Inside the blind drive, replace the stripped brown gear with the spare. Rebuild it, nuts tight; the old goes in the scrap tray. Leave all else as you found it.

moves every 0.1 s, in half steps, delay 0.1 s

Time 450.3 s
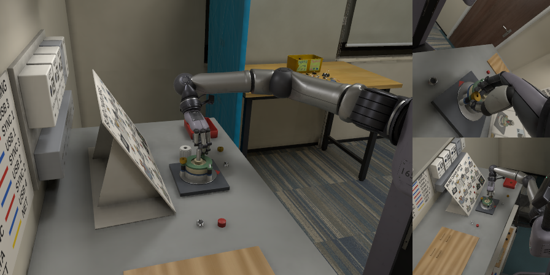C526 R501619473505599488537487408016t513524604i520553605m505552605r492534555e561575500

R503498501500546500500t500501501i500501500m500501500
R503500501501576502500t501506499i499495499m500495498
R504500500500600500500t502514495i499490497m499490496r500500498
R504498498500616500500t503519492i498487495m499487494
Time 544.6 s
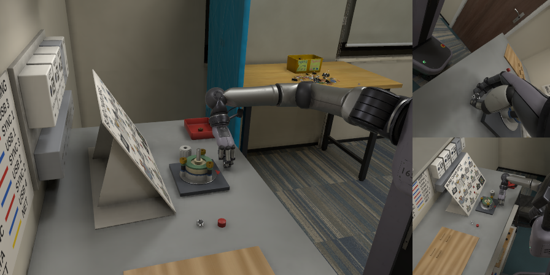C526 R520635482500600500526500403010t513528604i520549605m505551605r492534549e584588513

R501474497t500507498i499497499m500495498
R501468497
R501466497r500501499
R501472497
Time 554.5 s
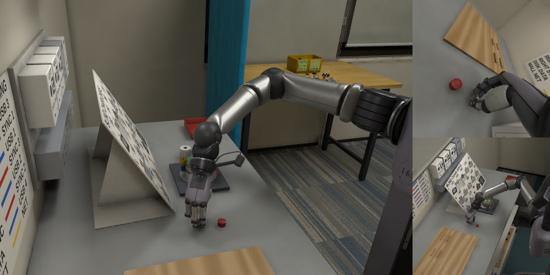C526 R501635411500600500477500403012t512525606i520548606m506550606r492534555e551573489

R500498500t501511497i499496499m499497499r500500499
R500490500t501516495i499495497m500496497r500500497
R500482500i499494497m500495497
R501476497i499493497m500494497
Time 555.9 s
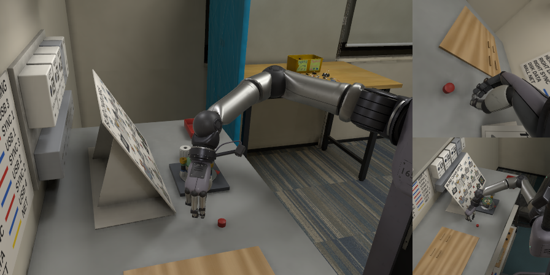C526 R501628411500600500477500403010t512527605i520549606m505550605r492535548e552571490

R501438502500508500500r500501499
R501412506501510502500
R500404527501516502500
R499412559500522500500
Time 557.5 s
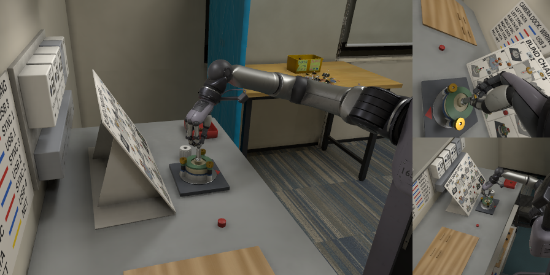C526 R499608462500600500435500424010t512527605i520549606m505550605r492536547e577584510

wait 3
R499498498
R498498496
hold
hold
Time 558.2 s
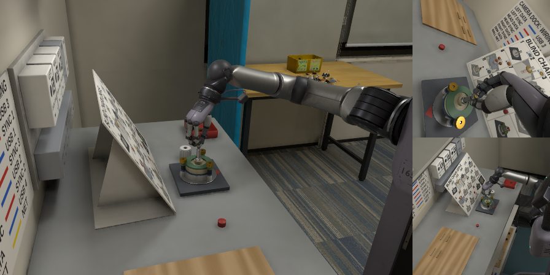C526 R499608462500600500435500424010t512527605i520549606m505550605r492536547e577584510

hold
R502504499
R502508499
R502512499
R502514499
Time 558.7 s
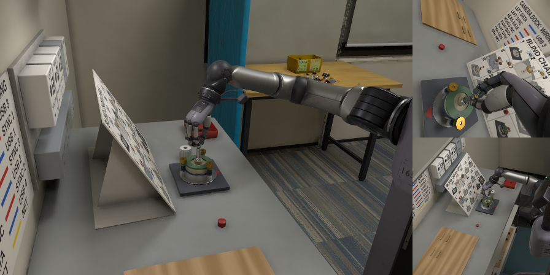C526 R499609462500600500435500424010t512527605i520549606m505550605r492536547e577584510

R501514497
R501512497
R501508497
hold
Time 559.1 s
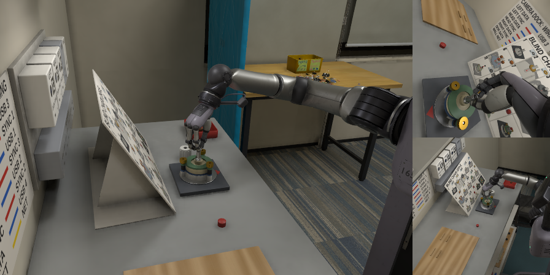C526 R499611462500600500435500424010t512527605i520549606m505550605r492536547e578584511

hold
hold
R502506499
R502514499
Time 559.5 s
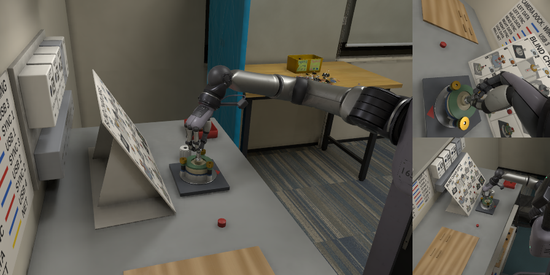C526 R499612462500600500435500424010t512527605i520549606m505550605r492536547e578584511

R502520499t500512497i499492497r500501500
R499520498
R499516498
R499512498
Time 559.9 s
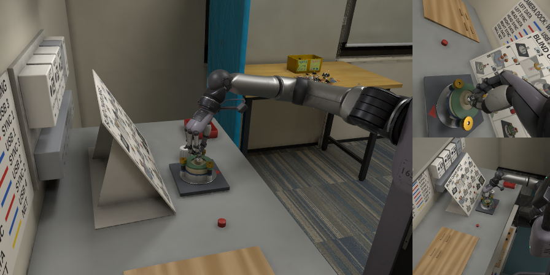C526 R499615462500600500435500424010t511526605i521547605m505549605r492537547e579584511

hold
R502504499t502513496
hold
hold
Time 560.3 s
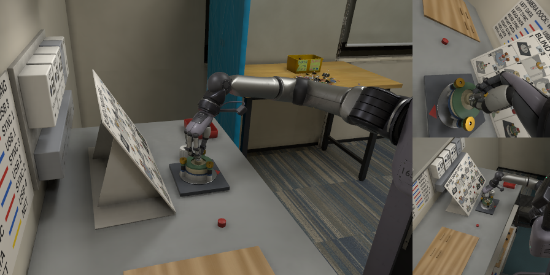C526 R499617462500600500435500424009t511526605i521547605m505549605r492537547e579585511

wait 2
R501498497500498500500t501510497i498495498m500496498
Rt500503499i499498499m500498499
Rt500499500i500501500m500501500
Rt500498500i501502500m500502500
Rt500497500i500503500m500504500
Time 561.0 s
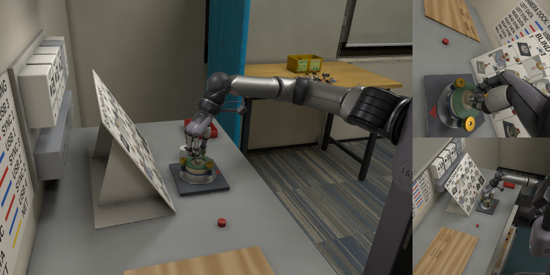C526 R499617462500600500436500423012t511525605i521548605m505550605r492537547e579585511

Rt500496500i500504500m500504500
R502488499t501490499i500513500m500511500r500498504
R502476499t501484499i500520500m500518500r500497505
R502458499t501485500i499519500m500517500r500498505
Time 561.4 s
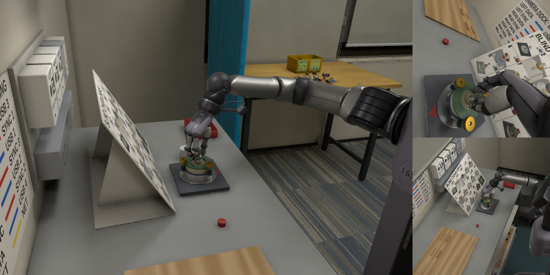C526 R499616462500600500436500423022t511520605i521554605m505556605r492536548e579585511

R499446503502504499500t501490500r500499505
R489448528502512499500
R477458561500524500500
R466474596500536500500r500500501
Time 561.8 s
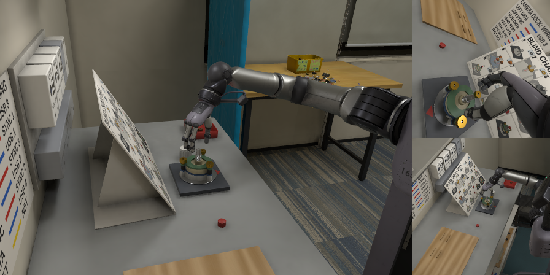C526 R498609463500600500434500425054t512506605i520572605m505572605r492534554e577584510

R459490617500544500500
R460512619500548500500
R462532607503550501500
R473556579503544501500
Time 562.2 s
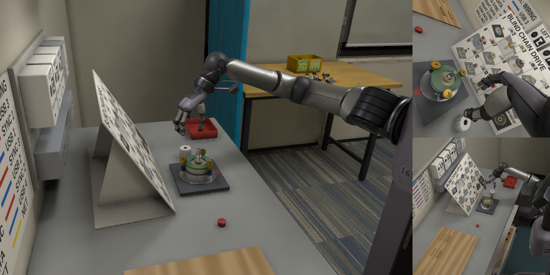C526 R492606481500600499419500442055t513505605i520573605m505573605r492534555e579584511

R482572549503536501500
R494574523501526502500
R499560507501518502500
R502536499
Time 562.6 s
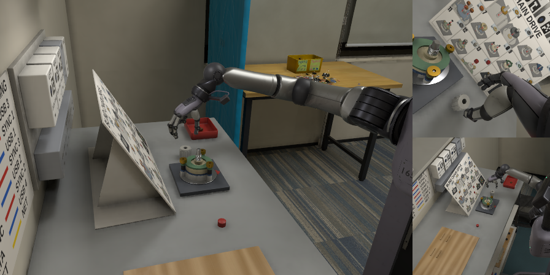C526 R488617492500600500407500462055t513505605i520573605m505573605r492534555e581585512

hold
hold
hold
hold
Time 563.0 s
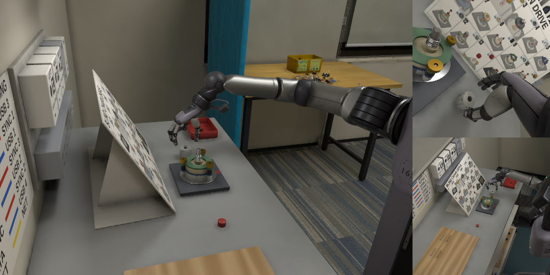C526 R488622493500600500406500466055t513505605i520573605m505573605r492534555e583586512

R499514498
R500530500
R500538500499500498500
R500536500
R499528498
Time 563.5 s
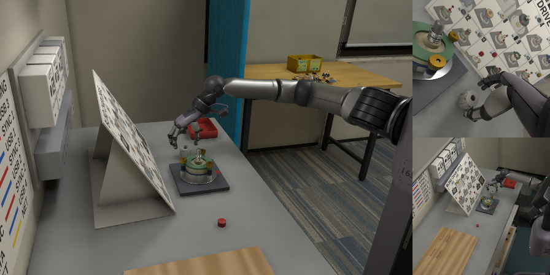C526 R488626493500600500406500466055t513505605i520573605m505573605r492534555e583586512

R502524499
R501514497
hold
hold
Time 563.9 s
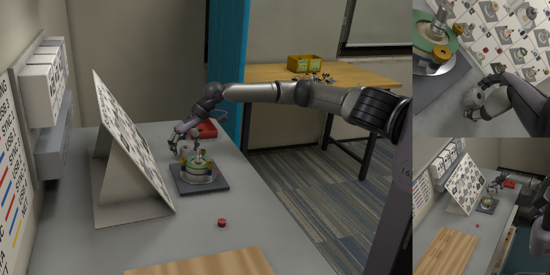C526 R488631493500600500406500466055t513505605i520573605m505573605r492534555e583586512

hold
Rt500504500i500496500m500496500
Rt500505500i500495500m500495500
Rt500505500m500495500
Rt500505500i500495500m500495500
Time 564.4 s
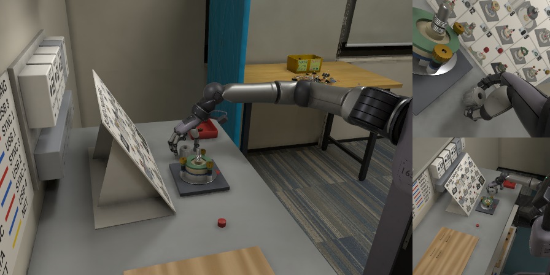C526 R488631493500600500406500466049t513508605i520570605m505570605r492534555e583586512

Rt500504500i500495500m500495500
Rt500504500i500495500m500495500
Rt500504500i500495500m500495500
Rt500504500i500494500m500495500
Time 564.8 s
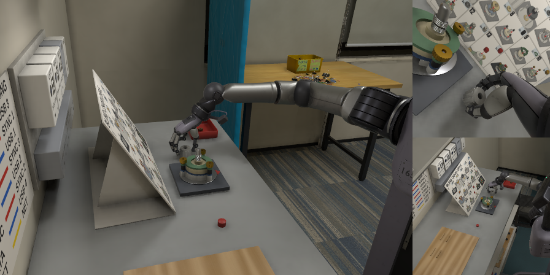C526 R488631493500600500406500466039t513513605i520564605m505564605r492534555e583586512

Rt500504500i500495500m500495500
Rt500499500i500494500m500499500
Rt500504499i500498499m500499499
Rt500509499i499497499m500497499r500500499
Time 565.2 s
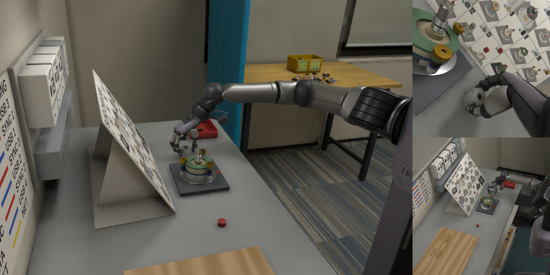C526 R488631493500600500406500466033t513514605i520559606m505560606r492534555e583586512

Rt501513498m500496499r500500497
Rt501509499m500497499
Ri500495499m500495499
Rr500500498
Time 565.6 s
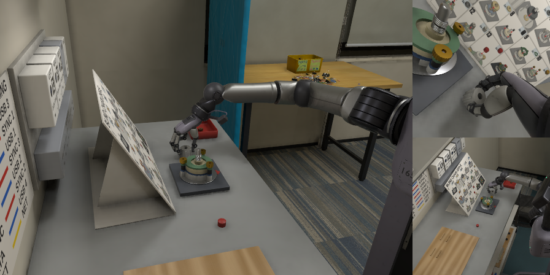C526 R488631493500600500406500466031t513516604i520560605m505560605r492534552e583586512

Rt500509499r500500498
Ri499495499r500500498
Rr500500498
Rt501510498r500500498
Rr500501498
R502492499m500495498
R502484499t501510498r500501499
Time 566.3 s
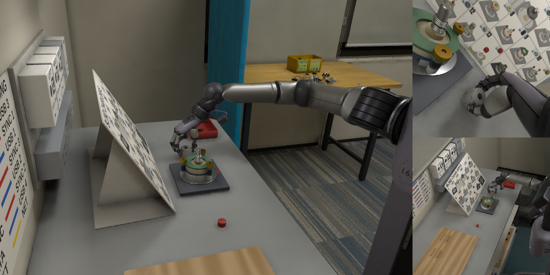C526 R488631493500600500406500466031t513516605i520559605m505560605r492534549e583586512

R502478499t501511498r500501499
R501474497
R499468498i499494499r500501499
R499464498
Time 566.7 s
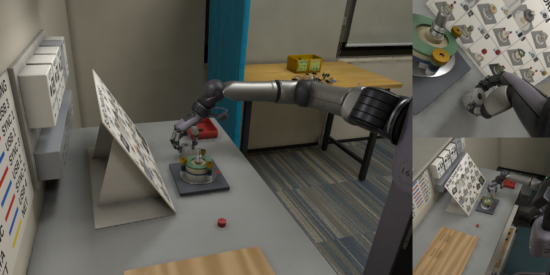C526 R488628493500600500406500466031t513516604i520559605m505559605r492535547e583586512

R502474499t501512498m500494499
R501484497
hold
hold
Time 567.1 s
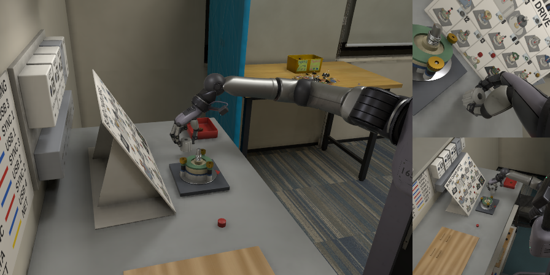C526 R488623493500600500406500466031t513516604i520559605m505559605r492536547e582586512

hold
R502478499500496500500
R502456499500492500500
R502428495500488500500
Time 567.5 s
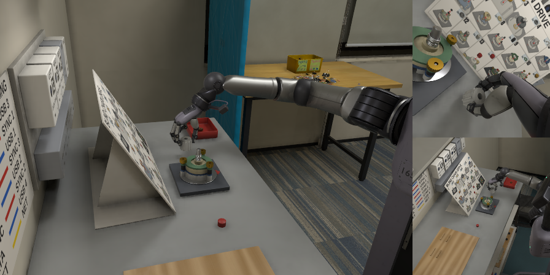C526 R488622493500600500406500465031t513516604i520559605m505559606r492536547e582586512

R504412487500484500500
R511410465501474502500
R521420440501464502500
R533446407500456500500
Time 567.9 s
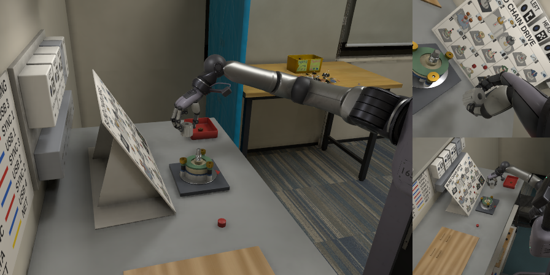C526 R489608490500600500411500455031t513516604i520559605m505559606r492536547e580584512

R540470385500454500500
R542490380500456500500
R539498391500460500500
R529506416500468500500
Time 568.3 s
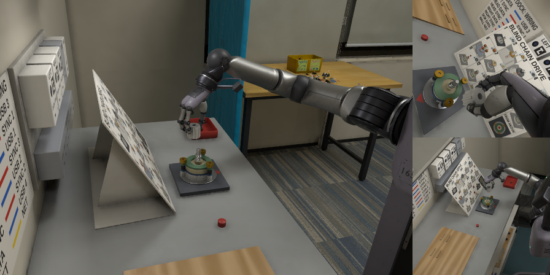C526 R495602471499600500426500433031t513516604i520559605m505559606r492536547e578583511

R520512443499478498500
R510512470499488498500
hold
R503500496
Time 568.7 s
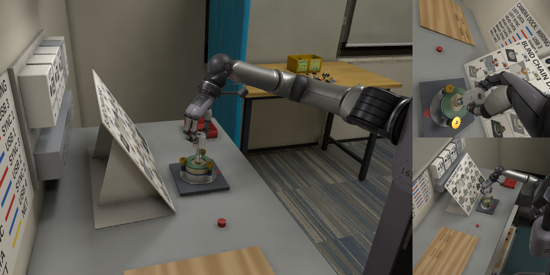C526 R499604462500600500435500424031t513516604i520559605m505559606r492536547e576582510

hold
hold
R502510499502498504500
R502522499503498505500
R502534499
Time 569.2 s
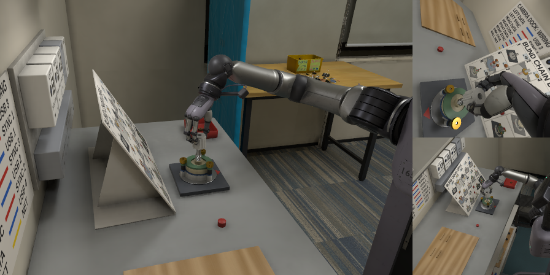C526 R499605462499600500436500423031t513516604i520559605m505559606r492536547e576582510

R501536497
R499536498
R500534500
R500528500
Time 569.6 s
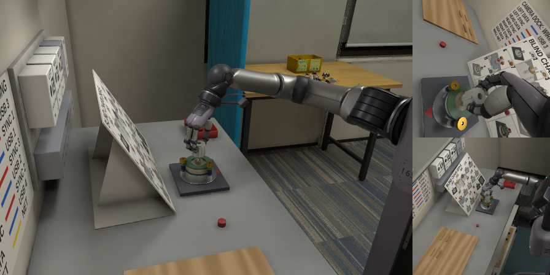C526 R499611462498600501436499423031t513516604i520559605m505559606r492536547e578583511

R502522499
R501512497
hold
hold
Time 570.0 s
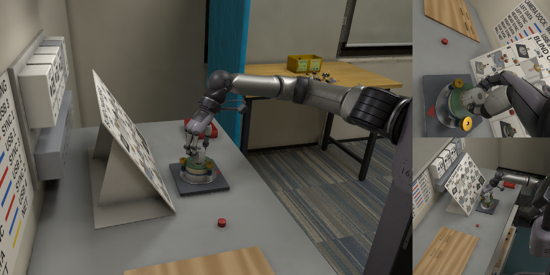C526 R499615462498600501436499423031t513516604i520559605m505559606r492536547e579584511

hold
hold
hold
hold
hold
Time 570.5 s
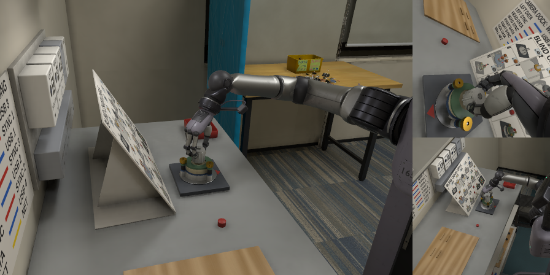C526 R499615462498600501436499423031t513516604i520559605m505559606r492536547e579584511

R502504499
R502508499
R502512499
R501510497
R501508497
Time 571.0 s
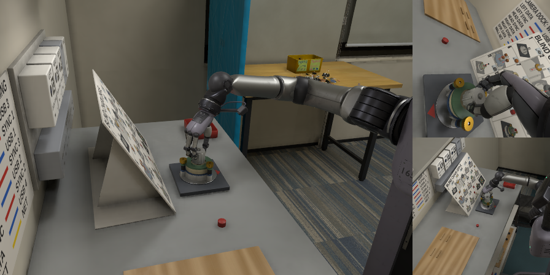C526 R499616462498600501436499423031t513516604i520559605m505559606r492536547e579584511

hold
hold
hold
Rt500506499i500497499m500497498
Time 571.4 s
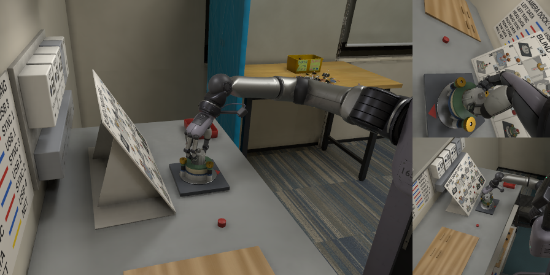C526 R499618462498600501436499423031t513516604i520559605m505559606r492536547e579584511

Rt500499500i500499500m500499500
Rt500498500i500502500m500502500
Rt500498500i500503500m500503500
Rt500497500i500504500m500504500
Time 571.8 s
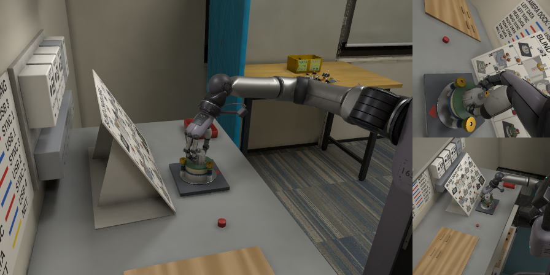C526 R499618462498600501436499423034t513514604i520560606m505561606r492536547e579584511

R502498499t500493500i500509500m500509500r500499502
R502490499t500492500i500511500m500511500r500499504
R502480499r500499505
R499470498t500497500r500499505
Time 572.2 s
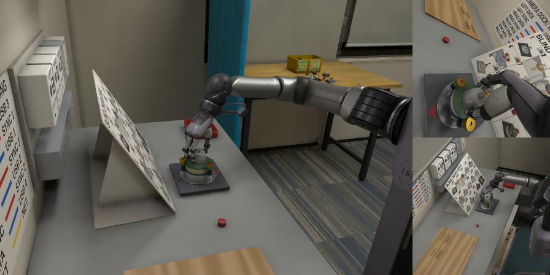C526 R499617462498600501436499423051t513507605i520570606m505570606r492535549e579584511

R501464497r500499504
R501462497r500499503
R502464499r500500502
R501474497
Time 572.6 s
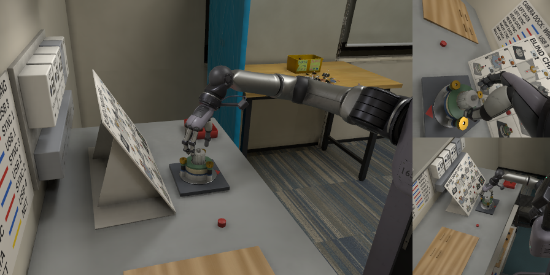C526 R499611462498600501436499423055t513505605i520573605m505573605r492534554e578583511

hold
hold
hold
R505488488502496499500t500504500i500496500m500496500
R511480472502492499500t500510500i500495500m500495500
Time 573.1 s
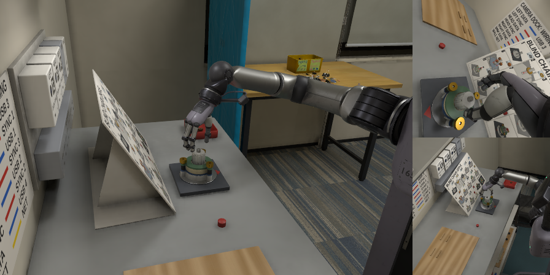C526 R499609462498600501436499423055t513505605i520573605m505573605r492534555e578583511

R518480442500486500500t500505500m500495500
R526488415500482500500t500504500i500495500m500495500
R534496391500476500500t500504500i500495500m500495500
R540500379499474498500t500503500i499498500m500498500
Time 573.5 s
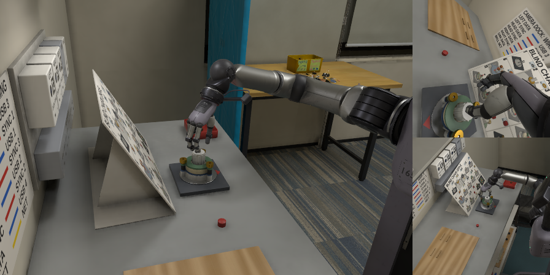C526 R501606454498600501441500419043t513512605i520568605m505568605r492534555e575581510

R541500374499472498500t500508499i499497499m500497499r500500498
R543500373499472498500t500500499i500499500m500499500r500500501
R543504373499470498500t500504500i500496500m500496500r499500500
R541514378499470498500t500498500i501500500m500499500r500500501
